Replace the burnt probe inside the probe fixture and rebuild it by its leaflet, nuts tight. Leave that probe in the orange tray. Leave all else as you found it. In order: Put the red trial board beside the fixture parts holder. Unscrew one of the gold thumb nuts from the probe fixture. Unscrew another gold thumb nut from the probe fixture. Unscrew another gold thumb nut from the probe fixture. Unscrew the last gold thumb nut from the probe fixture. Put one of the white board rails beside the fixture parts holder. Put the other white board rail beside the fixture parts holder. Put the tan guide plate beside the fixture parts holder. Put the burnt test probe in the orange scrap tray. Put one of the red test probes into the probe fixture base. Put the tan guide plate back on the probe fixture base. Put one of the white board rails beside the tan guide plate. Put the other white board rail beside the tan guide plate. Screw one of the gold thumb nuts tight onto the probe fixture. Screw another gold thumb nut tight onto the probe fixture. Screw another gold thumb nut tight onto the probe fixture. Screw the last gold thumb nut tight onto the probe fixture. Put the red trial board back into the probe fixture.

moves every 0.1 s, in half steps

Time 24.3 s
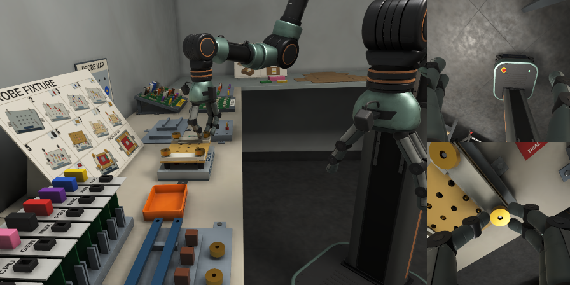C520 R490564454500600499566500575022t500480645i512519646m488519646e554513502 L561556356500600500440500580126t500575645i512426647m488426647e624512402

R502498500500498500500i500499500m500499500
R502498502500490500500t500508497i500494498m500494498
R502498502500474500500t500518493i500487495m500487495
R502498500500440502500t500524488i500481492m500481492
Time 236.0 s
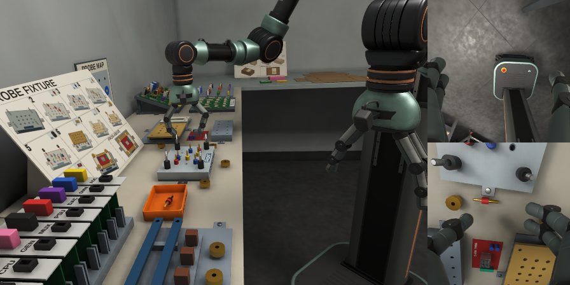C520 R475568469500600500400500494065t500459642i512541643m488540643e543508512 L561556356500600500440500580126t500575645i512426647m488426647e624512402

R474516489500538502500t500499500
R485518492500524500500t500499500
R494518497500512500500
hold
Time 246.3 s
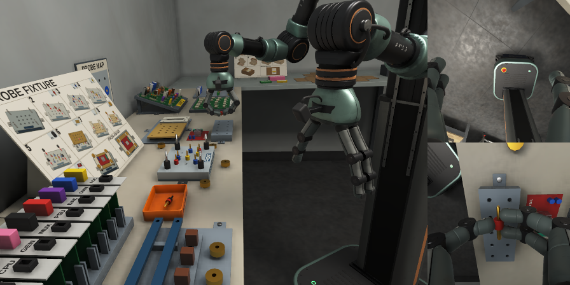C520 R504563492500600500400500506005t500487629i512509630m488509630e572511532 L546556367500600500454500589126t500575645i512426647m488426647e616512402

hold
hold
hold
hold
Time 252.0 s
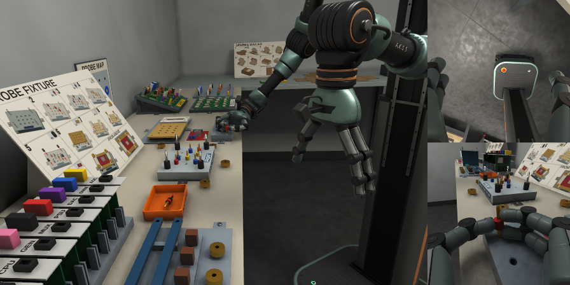C520 R507574489455507411411490544005t500487629i512509630m488509630e585509543 L546556367500600500454500589126t500575645i512426647m488426647e616512402

hold
hold
Rt500502499i500499500
Rt500501500m500499500
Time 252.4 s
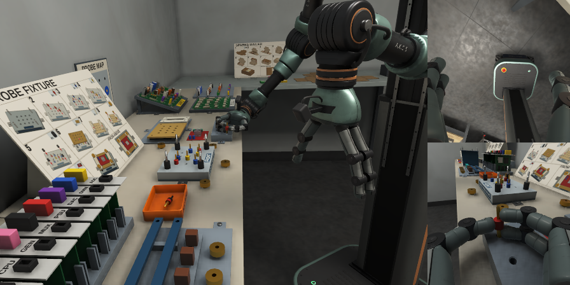C520 R507574489455507411411490544005t500487629i512509630m488509630e585509543 L546556367500600500454500589126t500575645i512426647m488426647e616512402

Rt500499500i500501500m500501500
Rt500498500i500502500m500502500
Rt500496500i500504500m500504500
hold
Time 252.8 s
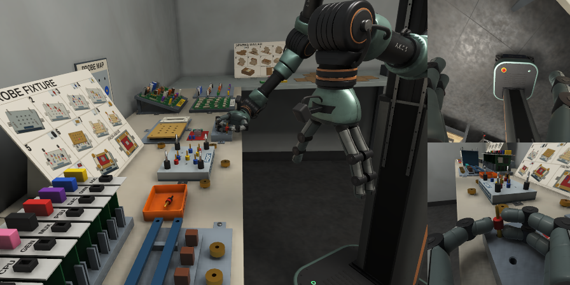C520 R507574489455507411411490544010t500485629i512512630m488512631e585509543 L546556367500600500454500589126t500575645i512426647m488426647e616512402

Rt500499500i500503500m500503500
Ri500502500
hold
Ri500501500m500501500
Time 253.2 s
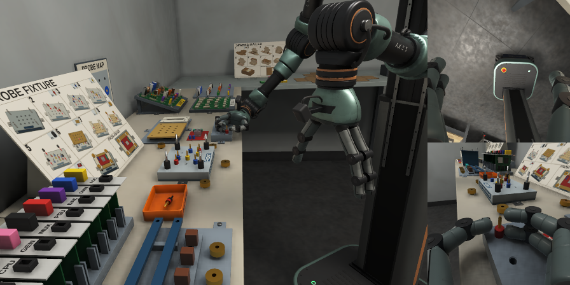C520 R507574489455507411411490544013t500484629i512514630m488514631e585509543 L546556367500600500454500589126t500575645i512426647m488426647e616512402

hold
hold
Rt500496500i500505500m500505500
hold
Rm500504500
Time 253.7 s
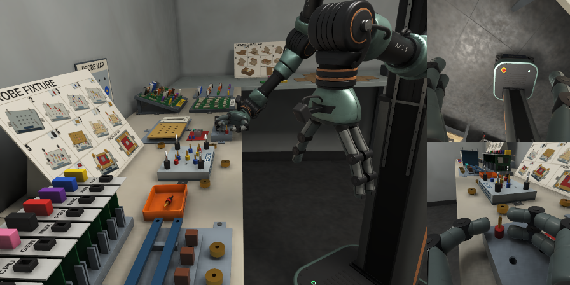C520 R507574489455507411411490544020t500481629i512518630m488518631e585509543 L546556367500600500454500589126t500575645i512426647m488426647e616512402

hold
hold
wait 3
R510494513
R515490526
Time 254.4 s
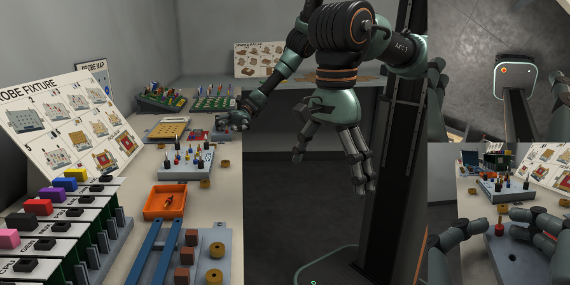C520 R508573491455508411411490544022t500480629i512519631m488519631e585508544 L546556366500600500454500589126t500575645i512426647m488426647e616512402

R518486532
R516478530498500500500
R508450519495502493500
R501424504494502483500
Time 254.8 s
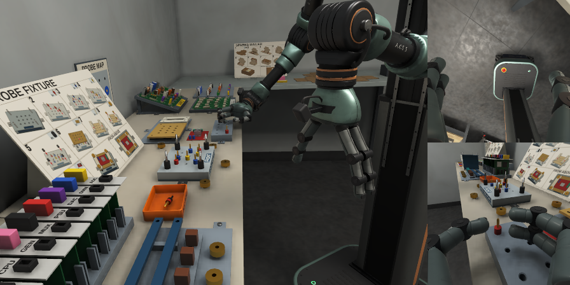C520 R510566496455507411411495545022t500480629i512519631m488519631e589504551 L546556367500600500454500589126t500575645i512426647m488426647e616512402

R497440492509502477500
R496474486527500478500
R496492484538500481500
R496496484538500481500
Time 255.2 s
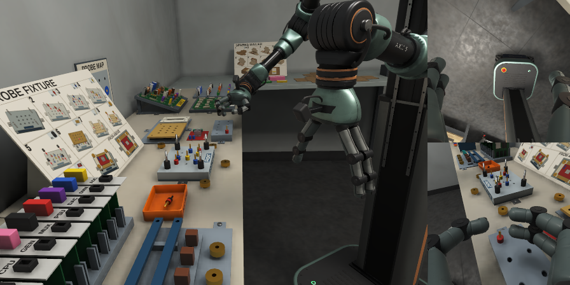C520 R509561494458532415411500545022t500480629i512519631m488519631e592493565 L546556367500600500454500589126t500575645i512426647m488426647e616512402

R496496486534500484500
R497496488530500486500
R497496488527500487500
R497496490527500487500
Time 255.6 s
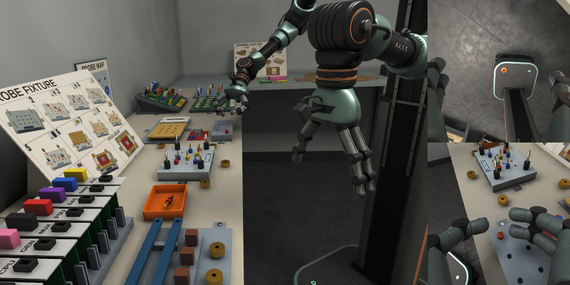C520 R508561491462552424411500545022t500480629i512519631m488519631e588487570 L546556367500600500454500589126t500575645i512426647m488426647e616512402

R497498492525500487500
R499498490525500487500
R499500490527500487500
R497500490532500484500
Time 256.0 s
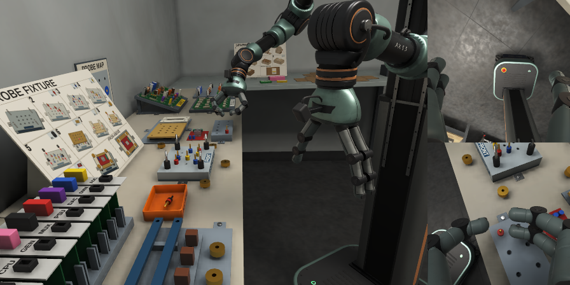C520 R507561490468569435410500544022t500480629i512519631m488519631e585487570 L546556367500600500454500589126t500575645i512426647m488426647e616512402

R497500488536502483500
R495500489540502483500
R495502491540500481500
R495502491540500479500
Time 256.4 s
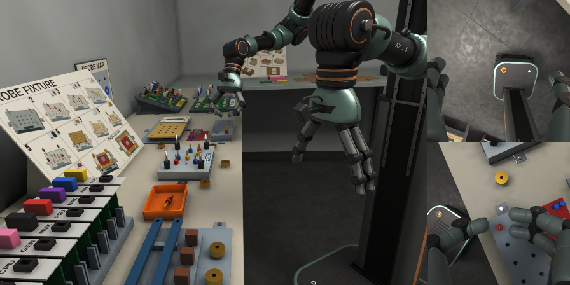C520 R506563488480589459411500545022t500480629i512519631m488519631e581497560 L546556367500600500454500589126t500575645i512426647m488426647e616512402

R497502488542500479500
R497502488542500481500
R499502490542500481500
R501502492542500479500
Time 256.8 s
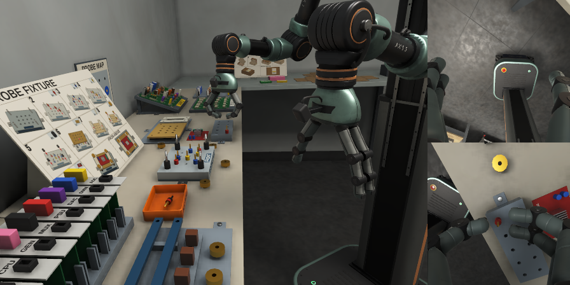C520 R505564486493599488411500545022t500480629i512519631m488519631e577510538 L546556366500600500454500589126t500575645i512426647m488426647e616512402

R501500492534500482500
R501500496519500490500
hold
R504498503
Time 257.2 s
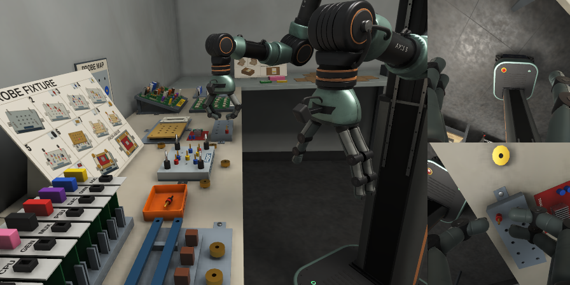C520 R505564486500600500411500545022t500480629i512519631m488519631e574514525 L546556366500600500454500589126t500575645i512426647m488426647e616512402

hold
Rt500498502i500501502m500501502
Rt500488511i500512510m500512510
Rt500469518i500531517m500531517
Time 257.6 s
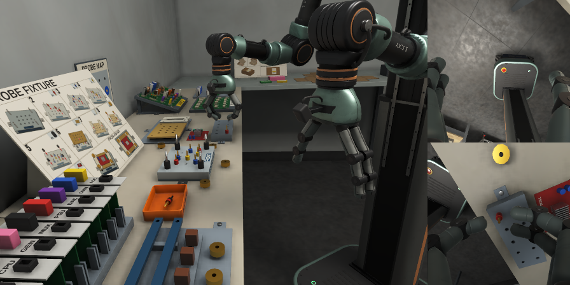C520 R505564486500600500411500545033t500474635i512525636m488525637e574514525 L546556366500600500454500589126t500575645i512426647m488426647e616512402

Rt500458515i500547514m500547514
Rt500458507i500543507m500543507
Rt500471499
Ri500512498m500512498
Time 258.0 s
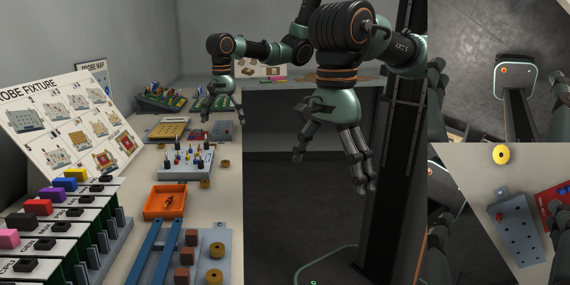C520 R505564486500600500411500545126t500428647i512572647m488572648e574514525 L546556366500600500454500589126t500575645i512426647m488426647e616512402

Rt500494498i500504499
hold
R504496503500478500500t500509500i500493500m500493500
R510488515500436500500t500513500i500488500m500489500
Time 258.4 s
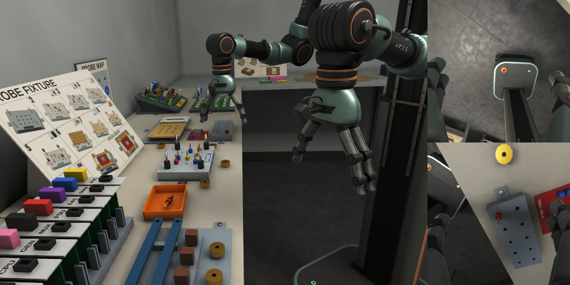C520 R505564486500600500406500534123t500430646i512570647m488570647e574514525 L546556366500600500454500589126t500575645i512426647m488426647e616512402

R517482524500400500500t500512500m500489500
R519482526500386500500t500509499i500490499m500490499
R519482524500386500500t500506500i500489500m500490500
R517482522500394500500t500506500i500489500m500489500
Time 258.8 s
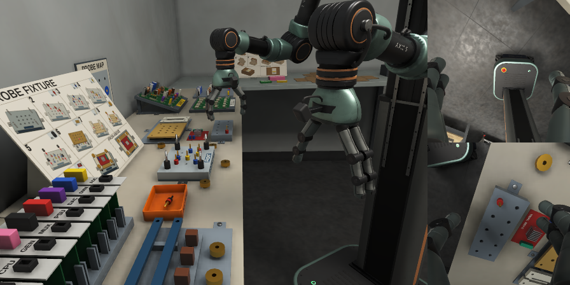C520 R508560491500600500407500464100t500441645i512558647m488558647e575512533 L546556367500600500454500589126t500575645i512426647m488426647e616512402

R514486516500418500500t500505500i500488500m500489500
R509492509500458500500t500506500i500489500m500489500
Rt500507500i500489500m500489500
Rt500508500i500488500m500489500
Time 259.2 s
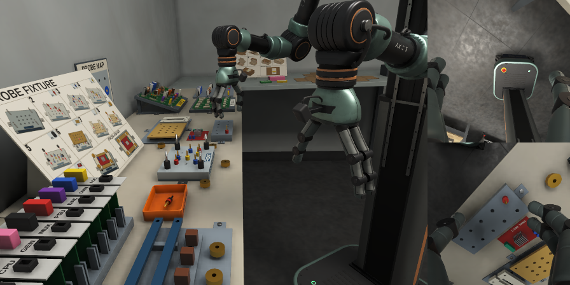C520 R510559493500600500426500432080t500447646i512545647m488545647e576510537 L546556367500600500454500589126t500575645i512426647m488426647e616512402

R502500500500500500500t500508500i500488500m500488500
Rt500509500i500488500m500488500
Rt500509500i500488500m500488500
Rt500509500i500488500m500488500
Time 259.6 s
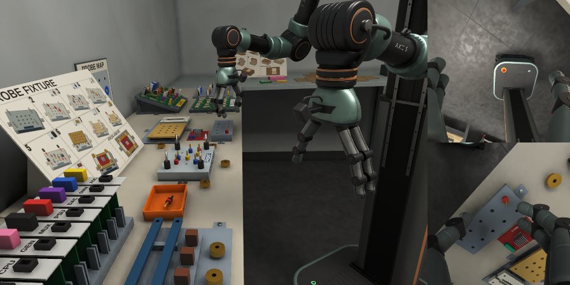C520 R510559493500600500426500432057t500457646i512531647m488532647e576510537 L546556366500600500454500589126t500575645i512426647m488426647e616512402

Rt500511500i500487500m500487500
Rt500512500i500487500m500487500
Rt500512500i500494500m500494500
Rt500513500i500494500m500494500
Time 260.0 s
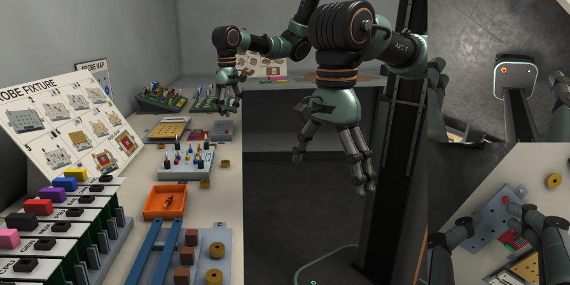C520 R510559493500600500426500432029t500472646i512517647m488518647e576510537 L546556366500600500454500589126t500575645i512426647m488426647e616512402

Rt500513500
Rt500502499i500497499m500496499
Rt500511496i500490496m500489496 B500499505
Rt500503499i500498499m500497499 B501497519
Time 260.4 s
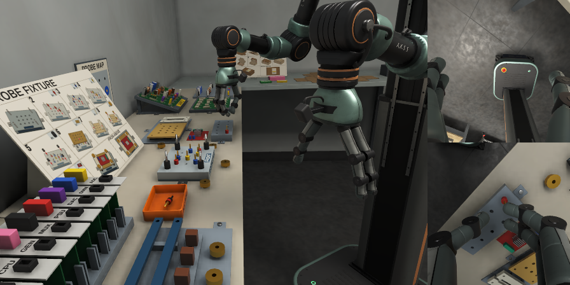C520 R510559493500600500427500432017t500480645i512513646m488514646e575510537 L547556366500600500454500589126t500575645i512426647m488426647e616512402

Rt500514496i500492497m500491497 B502495537
Rt500519492i500487495m500487495 B503494550
R500498500t500499501i500502501m500502501 B503493551
Rt500493504i500508503m500508503 B502494541
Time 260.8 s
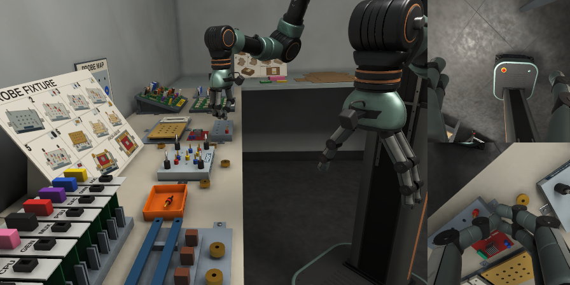C520 R504559477500600500437500422000t500492641i512506644m488506644e564510530 L559556356500600500442500581126t500575645i512426647m488426647e622512402

B501497523
hold
hold
hold
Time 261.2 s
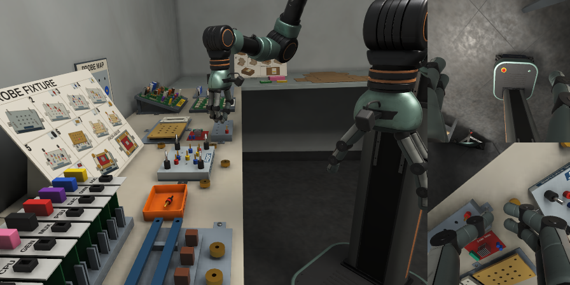C520 R504559474500600500439500421012t500485645i512514646m488514647e561510528 L561556355500600500440500580126t500575645i512426647m488426647e624512402

hold
hold
R503500512500460500500
R507502523500420500500
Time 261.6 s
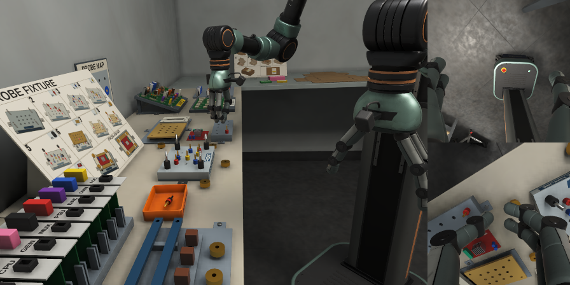C520 R504559475500600500448500414012t500485645i512514646m488514647e561510530 L561556355500600500440500580126t500575645i512426647m488426647e624512402

R508504529500404500500
R508502529500402500500
R508502529500398500500
R506504528498396500500
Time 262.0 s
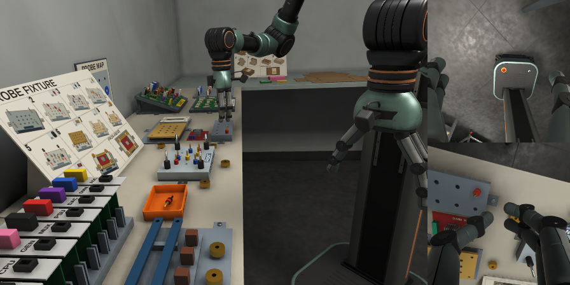C520 R505560482500600500528500404012t500485645i512514646m488514647e560506538 L561556355500600500440500580126t500575645i512426647m488426647e624512402

R506506528500400500500
R507506527500400502500
R507506527500398502500
R508508529500398500500
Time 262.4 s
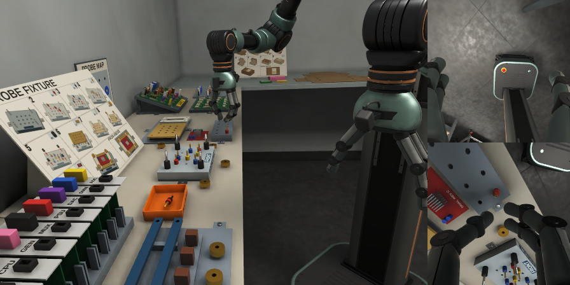C520 R506562487500600500580500440012t500485645i512514646m488514647e560501545 L561556355500600500440500580126t500575645i512426647m488426647e624512402

R507514527500408500500
R507518521500424500500
R505512511500456500500
R502502504
